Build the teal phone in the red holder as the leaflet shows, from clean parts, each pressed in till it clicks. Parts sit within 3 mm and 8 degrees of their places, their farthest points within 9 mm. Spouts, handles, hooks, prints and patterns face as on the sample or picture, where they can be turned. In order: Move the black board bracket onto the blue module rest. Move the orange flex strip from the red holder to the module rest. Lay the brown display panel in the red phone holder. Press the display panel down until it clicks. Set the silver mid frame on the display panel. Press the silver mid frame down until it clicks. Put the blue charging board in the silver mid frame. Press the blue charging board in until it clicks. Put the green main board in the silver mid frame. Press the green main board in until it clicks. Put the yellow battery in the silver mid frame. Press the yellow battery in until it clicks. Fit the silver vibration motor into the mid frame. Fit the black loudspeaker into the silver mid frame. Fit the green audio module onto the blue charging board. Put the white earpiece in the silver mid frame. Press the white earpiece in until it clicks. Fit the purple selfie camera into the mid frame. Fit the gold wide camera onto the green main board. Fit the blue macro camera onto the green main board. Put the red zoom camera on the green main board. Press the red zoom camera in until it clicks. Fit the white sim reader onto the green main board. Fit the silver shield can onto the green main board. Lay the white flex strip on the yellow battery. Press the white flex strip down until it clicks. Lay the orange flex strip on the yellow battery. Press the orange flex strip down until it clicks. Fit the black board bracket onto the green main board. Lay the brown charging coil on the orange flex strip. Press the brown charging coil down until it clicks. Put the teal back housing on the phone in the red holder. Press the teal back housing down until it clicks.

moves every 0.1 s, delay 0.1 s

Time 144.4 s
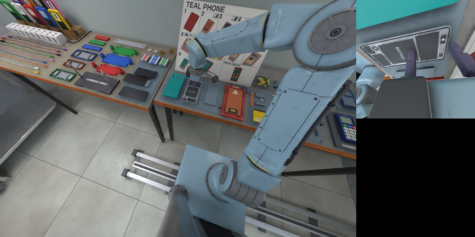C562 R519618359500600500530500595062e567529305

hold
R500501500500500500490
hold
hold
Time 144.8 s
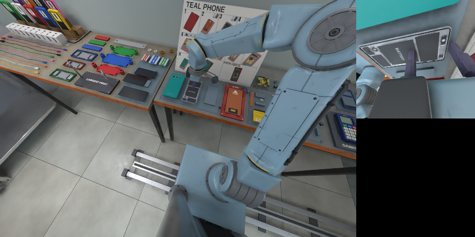C562 R519618359500600500530500595058e567529305

hold
R500501500500500500492
hold
hold
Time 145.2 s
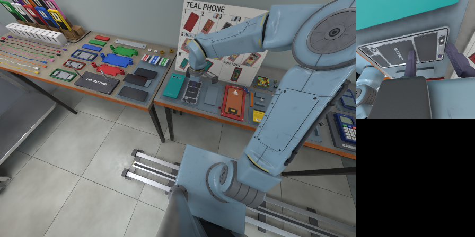C562 R519618359500600500530500595055e567529305

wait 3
R500494499
R502487499e504497493
R510483497
R520485494
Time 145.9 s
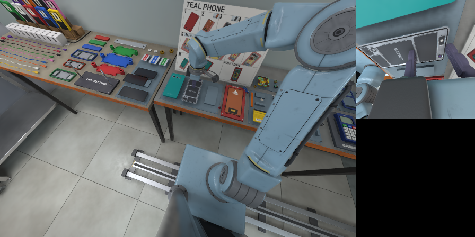C562 R519615359500600500530500595055e568528304

R533489489
R543494487
R548497485
R550500484
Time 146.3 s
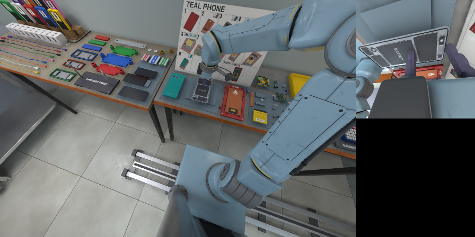C562 R533610355500600500530500595055e573523293

R551501484
R551502484e514494474
R546503485
R540504487
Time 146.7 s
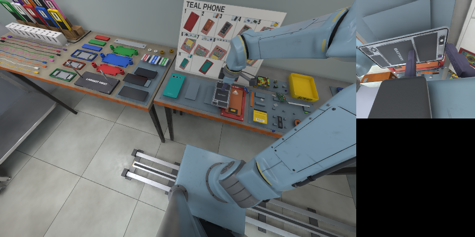C562 R555611348500600500530500595055e579520281

R529506491500500500500
R519507495
R509505497
hold
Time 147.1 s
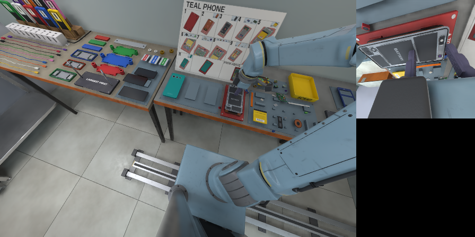C562 R569613344500600500530500595055e582519275

hold
hold
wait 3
R500504501
R500509501499500499500
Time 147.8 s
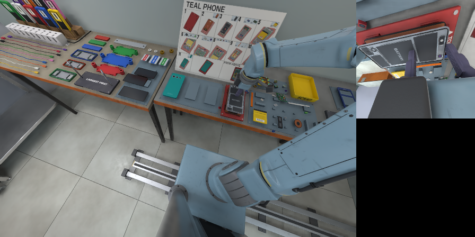C562 R570614343500600500530500595055e583519275

R500510500
R499507500500500499500
hold
R500501500
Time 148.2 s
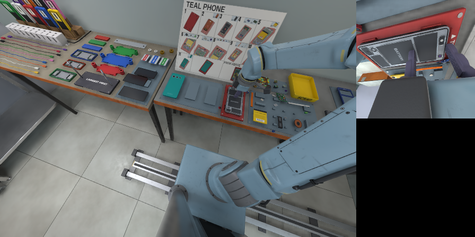C562 R570617344501600500530500595055e584520278

hold
hold
R500501500
R500502500
R500504500
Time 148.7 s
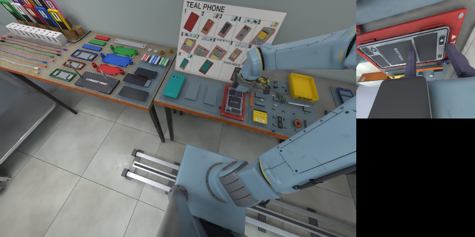C562 R570618344501600500530500595055e584520278

R500505500
R500506500
hold
R500506499499500500490
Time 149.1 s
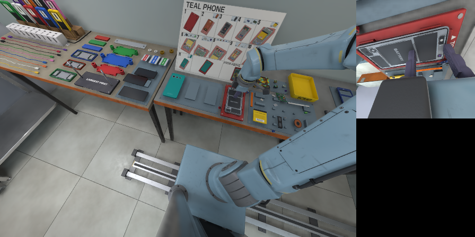C562 R570618344502600501530498595049e584521279

R501505500498500500504
hold
hold
R500506500
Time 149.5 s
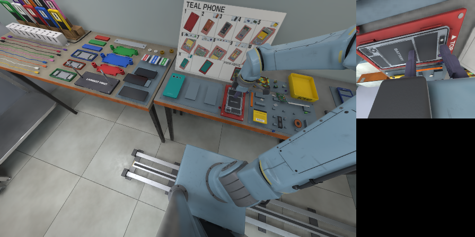C562 R570618344502600501530499595051e584520278

hold
R500505500499500501497
hold
hold
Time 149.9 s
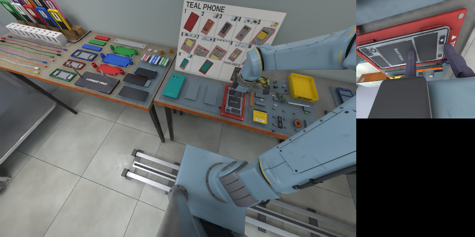C562 R570618344501600501530499595052e584521278

R500503500499500500506
R500501499
R499500499
R499501498
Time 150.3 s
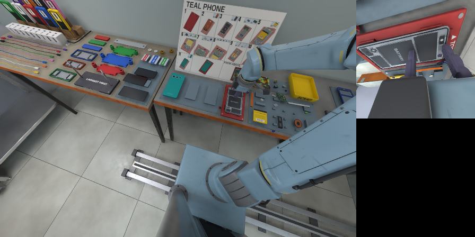C562 R570618344502600500530499595049e584520278

R500501499499500500500
R500501499
hold
hold
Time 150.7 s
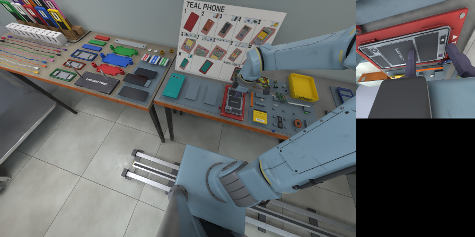C562 R569618343502600500530500595057e584520278

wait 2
R500497500503500500500
R500494499505500500500
R499495497504500500500
R498499495
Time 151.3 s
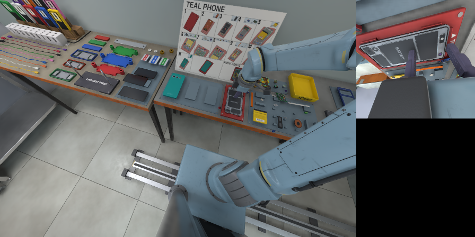C562 R569616343502600504530496595057e582519276

R498501494
R499501495
R500503497
R500505499
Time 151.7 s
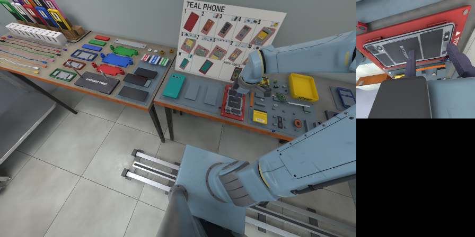C562 R569616341501600505530495595057e580518273

R500509500
R500511499
R500510499
R500510499
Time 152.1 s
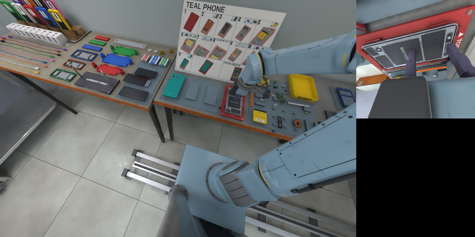C562 R569618341502600505530494595057e581518274

hold
hold
R500500499
R500492500500501501470
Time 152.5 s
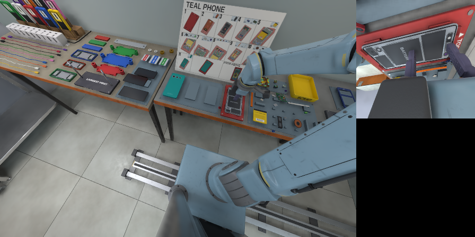C562 R569618341502600505530495595057e581518274

R504483503501505504500
R509480508501509507500e508500490
R515486512501514512500
R520493515501519516500
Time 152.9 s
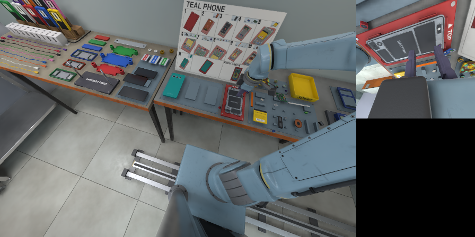C562 R571611343494600506539496592028e581518271

R523497517499522519500
R522500517498521520500
R521502517497520518500
R519502514497517516500
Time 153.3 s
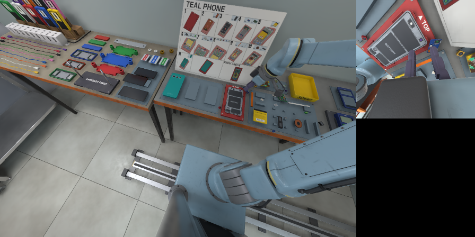C562 R581610350469594510565513575027e596524272

R513503510497512512500
R509503506498508507500
R503502504499504503500
hold
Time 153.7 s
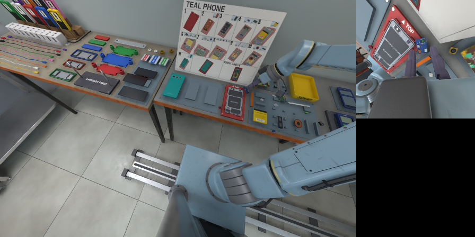C562 R586611354457589513573527562027e606530274

hold
hold
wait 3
R497504500
R495508501501499500500
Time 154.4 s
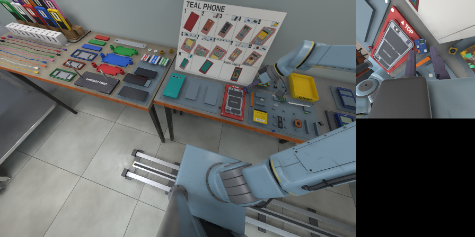C562 R586611354456589513574527562027e607530275

R495509501
R496507500
R496507501
R497507501
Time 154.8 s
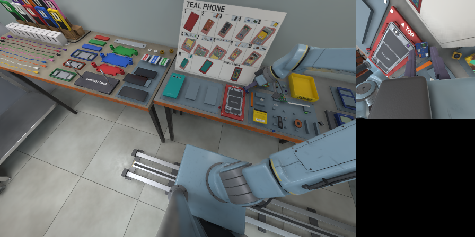C562 R584615355456589513573527563027e607531276

R498505501
R498502500
R499501500
hold
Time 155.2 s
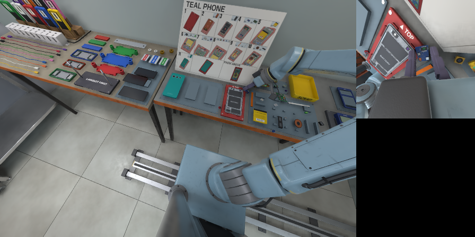C562 R583617355456589513573527563027e608532277

hold
R500500500500500500473
hold
hold
hold
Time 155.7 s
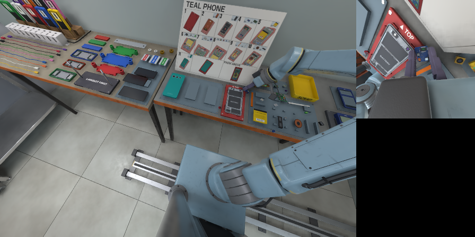C562 R583617355456589513573527563023e608532277

hold
hold
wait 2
R500493499
R501487498499501501500
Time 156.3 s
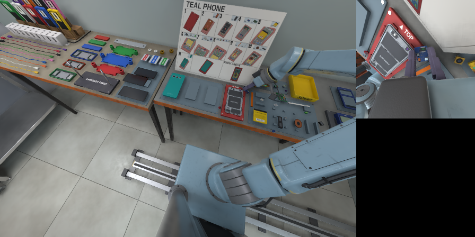C562 R583617355456589513573526563023e608532277

R500485496497507500500
R498488494493514499500
R495491490488522499500
R494495487485529499500
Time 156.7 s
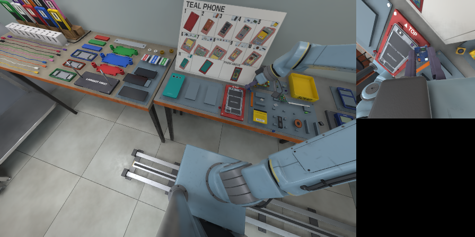C562 R583611353458590513580530553023e603528274

R492497485485533498500
R491498484484536497500
R492500484485536497500
R492500484486536497500
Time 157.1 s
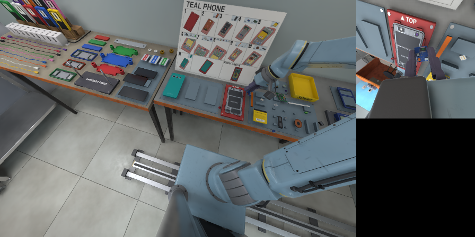C562 R579610347466594510594534502023e587520272

R492500484487537496500
R492500484488538496500
R492500484489538496500
R492500484490538496500
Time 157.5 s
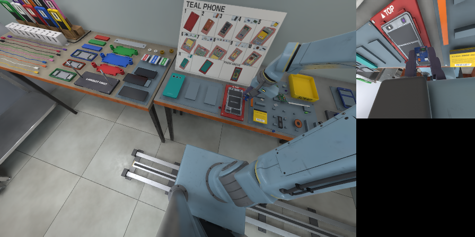C562 R576610340477597508580523445023e573515269

R492501485491538496500
R492501485492538495500
R492501484493539495500
R491502484494539495500
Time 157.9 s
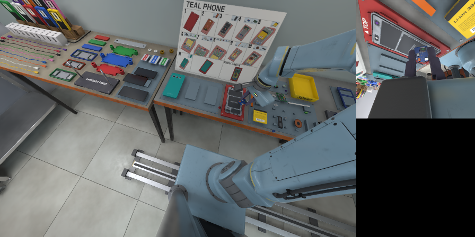C562 R572610333488599504537509407023e563513265

R492503486495536495500
R494504488497531495500
R496506491498522497500
R497507494499514498500
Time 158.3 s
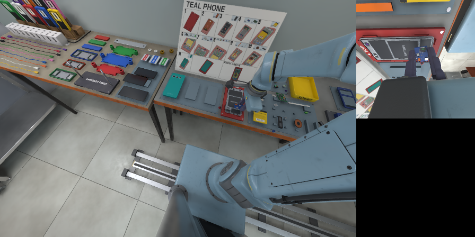C562 R569612326497600501484501401023e557512261

R498505497499507499500
hold
R500500500
hold
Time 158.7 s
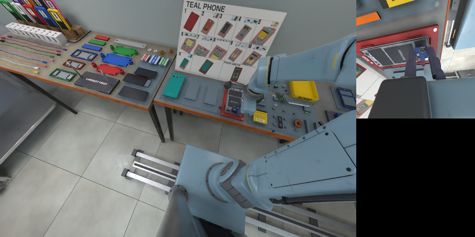C562 R568614325500600500471500404023e557512262

hold
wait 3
R500504500
R500509500500499499500
R500509500
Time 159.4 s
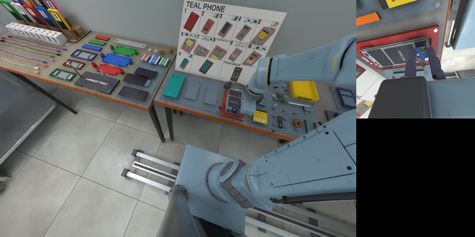C562 R568615325500600500471500404023e557512262

R500507500
hold
hold
hold
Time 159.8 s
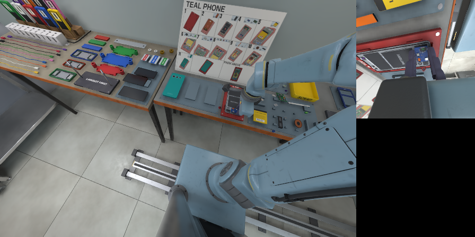C562 R568617325500600500472500404023e559513264

R500501500
R500502500
hold
hold
R499500500500500500510
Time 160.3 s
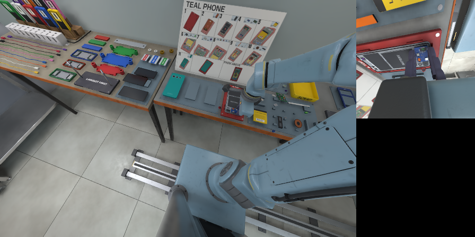C562 R569618325500600500472500404023e559513264

R500500501500500500505
hold
R501499501
hold
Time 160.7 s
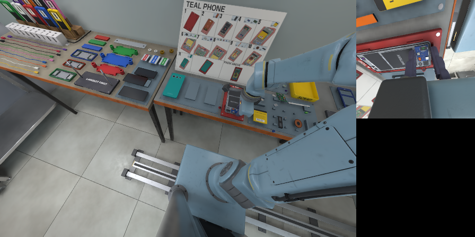C562 R569618325501600500472500404028e559513264

hold
hold
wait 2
R500496500
R499493500
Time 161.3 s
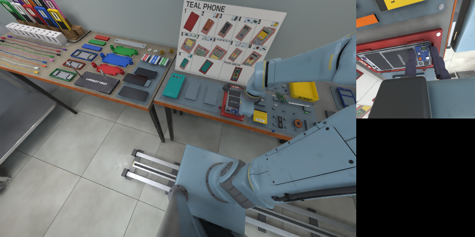C562 R569617325500600500472500404028e559513264

R496495497
R493500494
R492501493
R494501495
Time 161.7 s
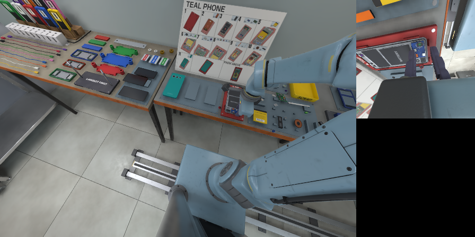C562 R567616323501600500472500404028e557512262

R496503497
R499505499500500501500
R500506500
R500506500
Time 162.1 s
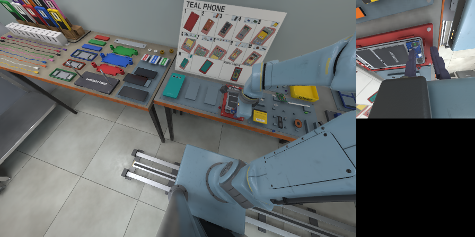C562 R565617322500600500472500404028e556512261

R500505500
hold
hold
R500498499
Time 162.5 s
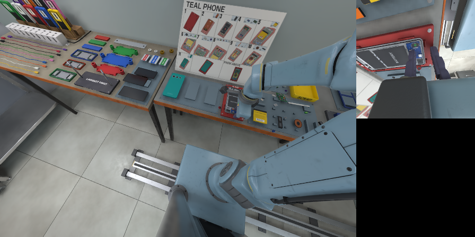C562 R565618322500600500472500404028e557512262

R501492500500498500514
R509486505499493500500
R520483510497486501500
R532488516496477502500
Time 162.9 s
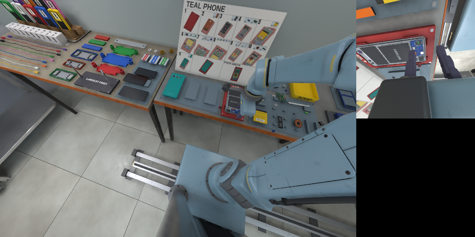C562 R568613324500600499480499402042e556512261

R542493520495469502500e535505522
R548498523495465503500
R550499524495464504500
R549501525495464505500
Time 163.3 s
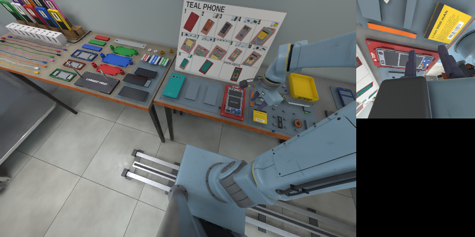C562 R587610333497600491527492404042e569515269

R549502525495463506500
R550502524495463506500
R549503524496464507500
R545504522496467507500
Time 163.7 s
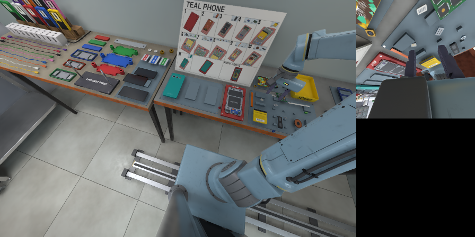C562 R609611344495598481574491433042e589524281

R539505520497471507500
R528506515498479505500e525522516
R518507509498486503500
R508505504499493502500
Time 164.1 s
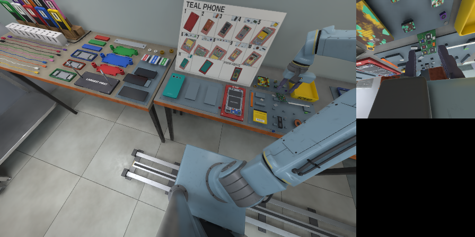C562 R624613351494597475594497466042e604535290

hold
hold
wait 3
R500500501
hold
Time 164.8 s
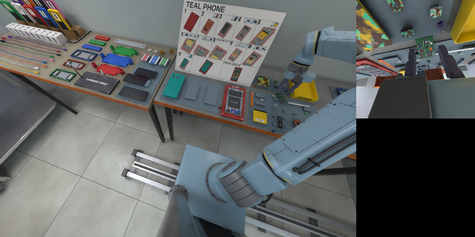C562 R625614352494596474595498470042e606537292

hold
hold
R499505497501500501500
R498510494
